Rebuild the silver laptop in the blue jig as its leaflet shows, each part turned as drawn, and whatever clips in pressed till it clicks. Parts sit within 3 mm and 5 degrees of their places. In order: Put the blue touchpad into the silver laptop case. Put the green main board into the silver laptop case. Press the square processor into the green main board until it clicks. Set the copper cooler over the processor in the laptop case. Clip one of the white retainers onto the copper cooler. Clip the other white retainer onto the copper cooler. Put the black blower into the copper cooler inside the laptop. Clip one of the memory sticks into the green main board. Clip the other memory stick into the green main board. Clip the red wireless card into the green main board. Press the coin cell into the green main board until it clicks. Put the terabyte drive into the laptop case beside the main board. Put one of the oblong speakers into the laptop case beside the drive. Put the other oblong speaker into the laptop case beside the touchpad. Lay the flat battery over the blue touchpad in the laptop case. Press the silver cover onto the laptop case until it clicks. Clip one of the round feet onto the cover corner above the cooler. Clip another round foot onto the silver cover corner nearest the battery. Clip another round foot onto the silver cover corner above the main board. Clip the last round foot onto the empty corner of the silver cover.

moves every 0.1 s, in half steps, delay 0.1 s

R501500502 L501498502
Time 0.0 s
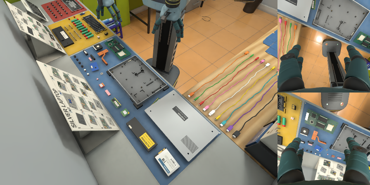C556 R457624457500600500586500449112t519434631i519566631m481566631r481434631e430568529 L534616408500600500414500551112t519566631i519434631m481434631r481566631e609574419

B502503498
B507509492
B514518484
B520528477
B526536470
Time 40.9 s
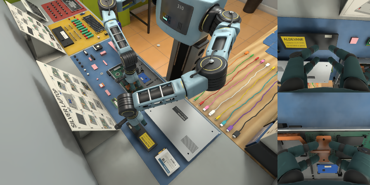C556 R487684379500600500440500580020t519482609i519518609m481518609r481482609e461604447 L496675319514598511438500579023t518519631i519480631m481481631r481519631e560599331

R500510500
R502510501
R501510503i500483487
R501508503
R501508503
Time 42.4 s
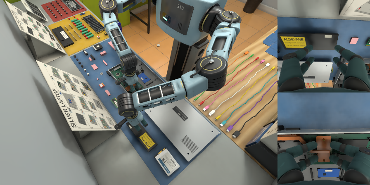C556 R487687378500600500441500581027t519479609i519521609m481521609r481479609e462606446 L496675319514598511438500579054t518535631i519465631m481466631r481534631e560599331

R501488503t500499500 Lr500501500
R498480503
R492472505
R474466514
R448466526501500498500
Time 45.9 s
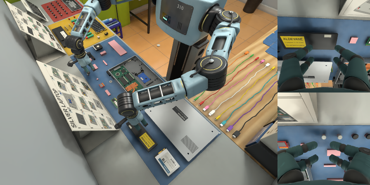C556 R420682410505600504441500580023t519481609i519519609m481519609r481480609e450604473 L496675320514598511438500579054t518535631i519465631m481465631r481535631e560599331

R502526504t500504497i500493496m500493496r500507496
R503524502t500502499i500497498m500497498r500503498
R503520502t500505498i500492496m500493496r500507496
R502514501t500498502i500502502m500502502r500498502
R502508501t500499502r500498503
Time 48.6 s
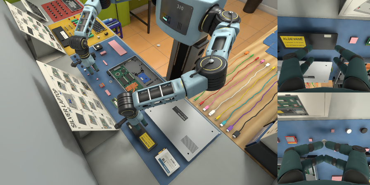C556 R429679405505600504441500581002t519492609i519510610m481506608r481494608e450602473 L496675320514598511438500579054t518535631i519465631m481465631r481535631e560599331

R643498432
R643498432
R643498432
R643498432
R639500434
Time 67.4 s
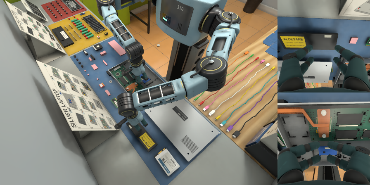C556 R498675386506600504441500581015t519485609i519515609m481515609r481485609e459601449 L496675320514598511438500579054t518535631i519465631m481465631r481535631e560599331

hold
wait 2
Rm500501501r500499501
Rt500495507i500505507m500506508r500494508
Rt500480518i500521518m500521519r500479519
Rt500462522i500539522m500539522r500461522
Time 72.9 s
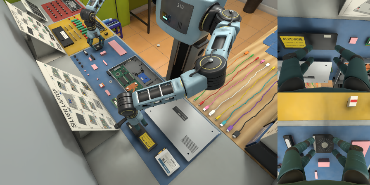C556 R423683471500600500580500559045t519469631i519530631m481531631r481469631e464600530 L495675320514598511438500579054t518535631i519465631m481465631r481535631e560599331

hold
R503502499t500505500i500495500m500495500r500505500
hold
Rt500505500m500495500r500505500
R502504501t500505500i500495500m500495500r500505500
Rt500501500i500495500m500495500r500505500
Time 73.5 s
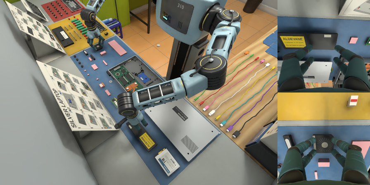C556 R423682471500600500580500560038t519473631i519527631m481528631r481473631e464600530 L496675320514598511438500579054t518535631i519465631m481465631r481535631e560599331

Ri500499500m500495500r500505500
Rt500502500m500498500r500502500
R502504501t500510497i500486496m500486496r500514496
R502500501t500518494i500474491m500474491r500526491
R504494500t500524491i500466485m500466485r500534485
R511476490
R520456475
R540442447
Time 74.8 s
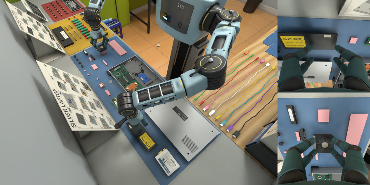C556 R436671453499600501580500559038t519474631i519527631m481527631r481474631e460598524 L495675320514598511438500579054t518535631i519465631m481465631r481535631e560599331

R596498374e451496386
R596500374e458498376
R597500372
R597500372
R597500372
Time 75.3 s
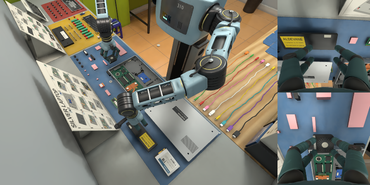C556 R456671425499600501580500559038t519474631i519527631m481527631r481474631e450598499 L495675320514598511438500579054t518535631i519465631m481465631r481535631e560599331

R596500374
R596498374e519506354
R595500373
R595498373
R595500373
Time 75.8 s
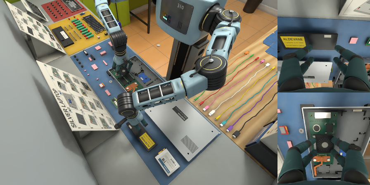C556 R477671397499600501580500559038t519474631i519527631m481527631r481474631e451599467 L496675320514598511438500579054t518535631i519465631m481465631r481535631e560599331

R595506376
R593514379
R581528395
R564540417
R539538449
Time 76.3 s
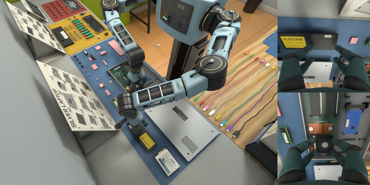C556 R497673370500600502580499559038t519474631i519527631m481527631r481474631e467604439 L496675320514598511438500579054t518535631i519465631m481465631r481535631e560599331

R519528474
R505514492
hold
hold
hold
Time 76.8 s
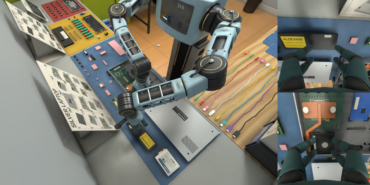C556 R502679363500600501580500559038t519474631i519527631m481527631r481474631e475607433 L496675320514598511438500579054t518535631i519465631m481465631r481535631e560599331

hold
hold
R498500506
hold
hold
R499498502
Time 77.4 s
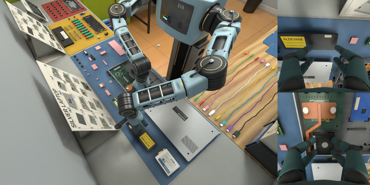C556 R502679363500600500580500560038t519474631i519527631m481527631r481474631e474607433 L496675320514598511438500579054t518535631i519465631m481465631r481535631e560599331

hold
hold
R501502503
R500504504498498499500
R500508504
R501508503
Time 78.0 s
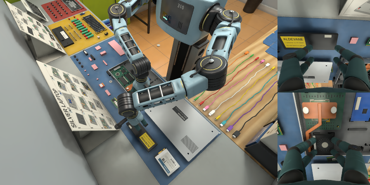C556 R502680363500600500580500560038t519474631i519527631m481527631r481474631e474607433 L496675320514598511438500579054t518535631i519465631m481465631r481535631e560599331

R501510503
R501510503
R501508503
R501506503
R501504503
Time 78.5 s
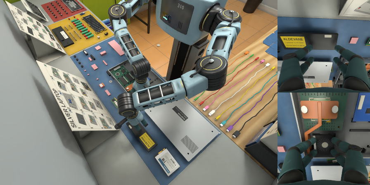C556 R502682363500600500580500560038t519474631i519527631m481527631r481474631e475609433 L496675320514598511438500579054t518535631i519465631m481465631r481535631e560599331

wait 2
R501500503t500521492i500469487m500469487r500531487
R501498503t500512496i500481494m500481494r500518494
Rt500501500i500497499m500497499r500503499
Rt500497500i500502500m500502500r500497500
R501496503i500503500m500503500r500496500
R501494503t500496500
R501492503t500498500i500502500r500498500
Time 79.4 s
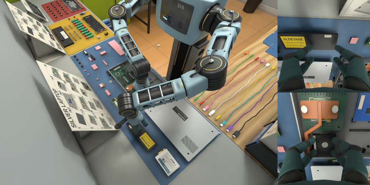C556 R502682363500600500580500560041t519471631i519529631m481529631r481471631e475609433 L496675320514598511438500579054t518535631i519465631m481465631r481535631e560599331

R501488503m500501500
R500482504
R496474507
R477464514498500499500 L500496504
R455458526 L495492511
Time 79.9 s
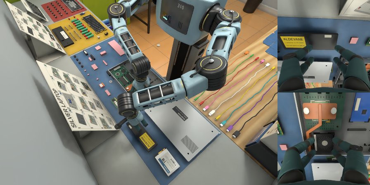C556 R501678364500600500580500560044t519470631i519530631m481530631r481470631e474607433 L496675320514598511438500579054t518535631i519465631m481465631r481535631e560599331

R423468543496502495500 L481492530
R395482557494502494500 L463492555
R375494567494502494500 L439496585
R367498572493502496500 L423496607
R366498574493502496500 L413498622
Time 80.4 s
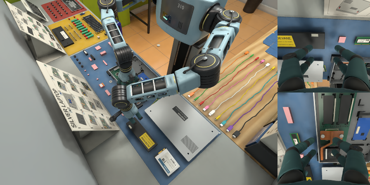C556 R481673374504600496580500559044t519470631i519530631m481530631r481470631e461604447 L488674330514598511438500579054t518535631i519465631m481465631r481535631e555598334

R366498574493500496500 L412498624
R364498573493500496500 L422500612
R364498573493502496500 L437502593
R367498572493502496500 L459504561
R371498570493502496500 L480504532
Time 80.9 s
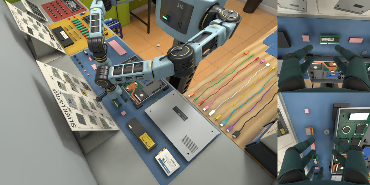C556 R451673389508599490581500559044t519470631i519530631m481530631r481470631e451604468 L470674354514598511438501579054t518535631i519465631m481465631r481535631e539601347

R389500560493502496500 L494502513
R410502549 L501502503
R442504532498500499500
R470504517
R489502507
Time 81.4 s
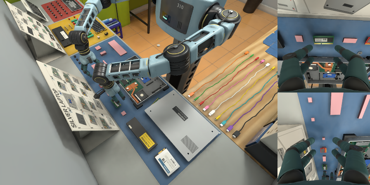C556 R430674400511598486581499558044t519470631i519530631m481530631r481470631e449605479 L468675356514598511438500579054t518535631i519465631m481465631r481535631e536602351

hold
hold
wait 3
R506498499
R507498497 L506498499
hold
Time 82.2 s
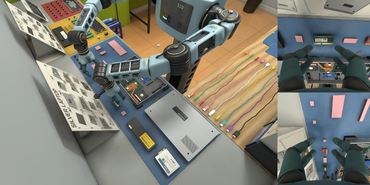C556 R429674401511598486581499558044t519470631i519530631m481530631r481470631e449605479 L468675356514598511438500579054t518535631i519465631m481465631r481535631e536602351

hold
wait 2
Rt500499500i500502500m500502500r500498500
Rt500490502i500510502m500510502r500489502
Rt500477502i500523502m500523502r500476502
Rt500469500i500531500m500531500r500469500
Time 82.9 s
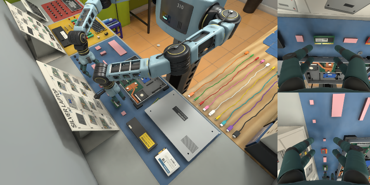C556 R429674400511598486581499558054t519465632i519534632m481534632r481465632e449605479 L469675356514598511438500579054t518535631i519465631m481465631r481535631e536602351

Rt500474498i500528498m500528498r500472498
Rt500484498
hold
Rr500497499
hold
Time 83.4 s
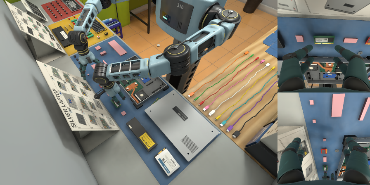C556 R429674401511598486581499558112t519434631i519565631m481565631r481434631e449605479 L469675356514598511438500579054t518535631i519465631m481465631r481535631e536602351

L502504501
L503512502
L503522502501498503500
L503528502
L503530499
L503532499500500500500
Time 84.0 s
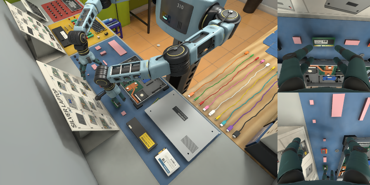C556 R429674400511598486581499558112t519434631i519566631m481566631r481434631e449605479 L468679356513599511437499578054t518535631i519465631m481465631r481535631e536604351

L504530500
L503522502
L502512501
hold
hold
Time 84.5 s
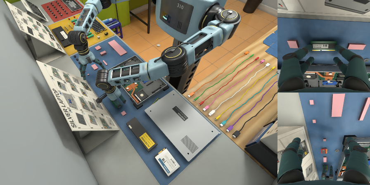C556 R429674401511598486581499558112t519434631i519566631m481566631r481434631e449605479 L468684356513598511437500578055t518535631i519464631m481465631r481535631e535607353

L504500500
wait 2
Lt501501500
Lt500495500m500505500r500495500
L504502500
Lt500499500m500505500r500495500
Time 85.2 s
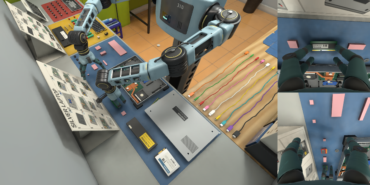C556 R429674401511598486581499558112t519434631i519566631m481566631r481434631e449605479 L468684356513599511438500578054t519534631i519464631m481467631r481534631e535607353

L504504500t500501500m500505500r500495500
Lt500498500i500503500m500503500r500497500
Lt500493499i500509499m500508498r500492498
hold
Lt500492499i500510499m500507498r500493498
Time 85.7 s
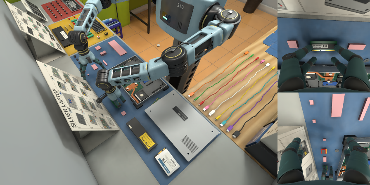C556 R429674401510598486581500558112t519434631i519566631m481566631r481434631e449605479 L468685356513599511437500578052t518532631i519465631m481474631r481526631e535608353

L504500500t500492499i500511499m500506499r500495499
L504496500t500491499i500513499m500506499r500495499
L506484509t500491499i500514498m500506499r500494499
L509466523t500490499i500514498m500506499r500494499
L516452550500502500500t500490498i500516497m500506498r500494498
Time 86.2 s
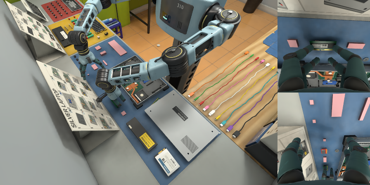C556 R429674400511598486581499558112t519434631i519566631m481566631r481434631e449605479 L469683357513599511437500578046t518529631i519467631m481483629r481518629e535607353

L526446585m500504499r500496499
L534456618500504500500t500489498i500517497m500503499r500496499e504460490
L538472638501504498500r500498500
L538494635501504498500t500490498i500516497m500499500r500501500
L533512620503504499500t500492498i500514498m500497501r500503501
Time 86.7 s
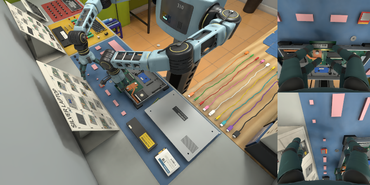C556 R429674401511598486581499558112t519434631i519566631m481566631r481434631e449605479 L474674379513599510439500580046t518529631i519467631m481487628r481513627e537599349

L527520588t500493498i500512498m500495501r500505501
L518520554t500494499i500510499m500495502r500505502
L511514524t500495499m500496501r500504501
L505508508m500497501r500503501
Li500509499r500503501
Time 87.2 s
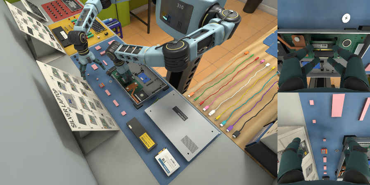C556 R429674401511598486581499558112t519434631i519566631m481566631r481434631e449605479 L478678394513599510440500580046t518529631i519467631m481482629r481518629e535600352

L502500501
Lr500501500
hold
L502500501
L499504502498500499500
L499506502
L499508502
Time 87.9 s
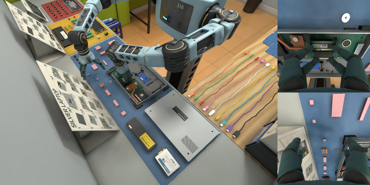C556 R429674401511598486581499558112t519434631i519566631m481566631r481434631e449605479 L478679394514599511441500580046t518529631i519466631m481481629r481520629e534600353

L500510500
L503510499
L503510499
L503508499
hold
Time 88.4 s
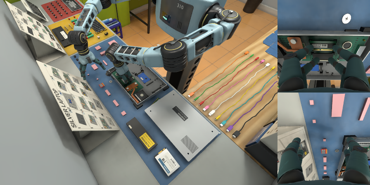C556 R429674401511598486581499558112t519434631i519566631m481566631r481434631e449605479 L477681394514598510441500580046t518529631i519466631m481481629r481520629e533601354

L503504499i500510498r500499500
Lt500493499i500512498m500502500r500497500
Lt500492499i500514498m500504499r500496499
Lt500491498i500516497m500505498r500495498
Lt500490498i500517497m500506498r500494498
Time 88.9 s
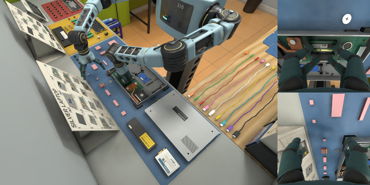C556 R429674401511598486581499558112t519434631i519566631m481566631r481434631e449605479 L477681394514599510440500580046t518529631i519466631m481483629r481517629e533602354

L504504500t500489497i500519496m500505498r500495498
L504508500i500518496
L504512500t500490498i500517497m500501500r500499500
L504516500t500491498i500516497m500498501r500501501
L504520498r500502501
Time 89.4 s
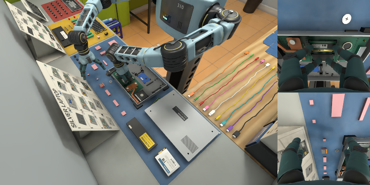C556 R429674401510598486581500558112t519434631i519566631m481566631r481434631e449605479 L477681394513599510440500580046t518529630i519466631m481488627r481512627e533602354

L504524498
L504524498
L504526498t501490499i500518498m500501500r500499500
Li500519497m500502499r500498499
Lt501489499i500520497m500503499r500497499
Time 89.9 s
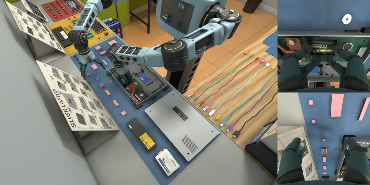C556 R429674401510598486581500558112t519434631i519566631m481566631r481434631e449605479 L477682394513599509440501580046t518528630i519465630m481487628r481514628e533602355

L504526498r500498499
Lt500490498
hold
Li500518497m500499500r500501500
L504516498t501492499i500517498m500497501r500503501
L503500499t501498501i500510500m500488503r500511503
L503492499t501505501i500502501m500480504r500520504
Lt500507501i500499501m500478503r500521503
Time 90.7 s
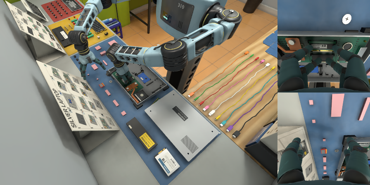C556 R429674401510598486581500558112t519434631i519566631m481566631r481434631e449606479 L477682394513599509440501580047t518528630i519465630m481486628r481514628e533602355

L503494502t500508501
L503494502i500498501
L504492500t500502500
L503490499m500499500
L503486499
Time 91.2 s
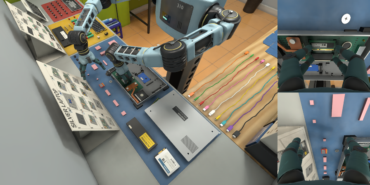C556 R429674401510598486581500558112t519434631i519566631m481566631r481434631e449605479 L477681394514599510440500580056t518536631i519464631m481465631r481535631e533602354

L503480499
L511472493498494499500
L524464484492484497500
L544466468484466495500
L565476454477446492500
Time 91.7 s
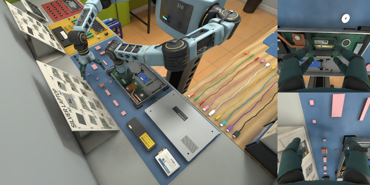C556 R429674401511598486581499558112t519434631i519566631m481566631r481434631e449605479 L478676393514599509438502578056t518536631i519464632m481465631r481535631e535598352

L581488440469430492500
L590494432464422494500e542452460
L595498428460418496500
L596498426459418498500
L599498426457416501500
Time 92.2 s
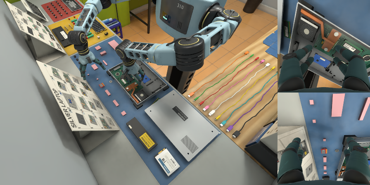C556 R429674400511598486581499558112t519434631i519566631m481566631r481434631e449605479 L495673380517598494409518536056t518536631i519464632m481465631r481535631e543588343

L598498424457416504500
L596498426457418508500
L595500428458420511500
L588500435459428512500
L575504446465440511500e540498478
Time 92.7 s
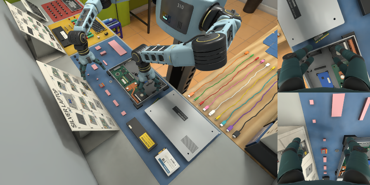C556 R429674400511598486581499558112t519434631i519566631m481566631r481434631e449605479 L516672364522595476406514470056t518536631i519464632m481465631r481535631e555581336

L553506460473458509500e532512480
L534508476482474505500
L516506489
hold
hold
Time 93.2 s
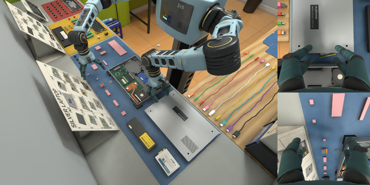C556 R429674400511598486581499558112t519434631i519566631m481566631r481434631e449605479 L527673355525591466419500441056t518536631i519464632m481465631r481535631e561581332

hold
hold
hold
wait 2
L502508504502498501500
L504518505
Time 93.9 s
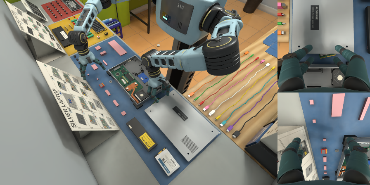C556 R429674400511598486581499558112t519434631i519566631m481566631r481434631e449605479 L527674355525590466419500441056t518536631i519464632m481465631r481535631e561581332

L504528505
L503532502e492530497
L502530501e500536493
Re499494497 L504526498e503534492
L506518494e507522493
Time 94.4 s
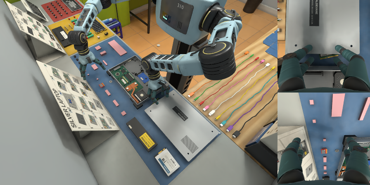C556 R429674400511598486581499558112t519434631i519566631m481566631r481434631e449605479 L527680356525591466420500440056t518536631i519464632m481465631r481535631e560586332

L509510494
L511504490
L514502485e525512487
L518500478e533520485
L522500473e538518484
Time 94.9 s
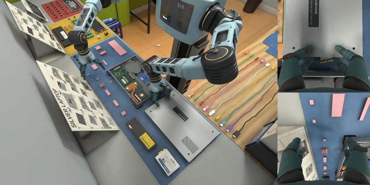C556 R429674401511598486581499558112t519434631i519566631m481566631r481434631e449604479 L529682353525591467420500440056t518536631i519464632m481465631r481535631e563589330

L525500468e544516483
L529498466e551518483
L528500468
L526500469
L520500475
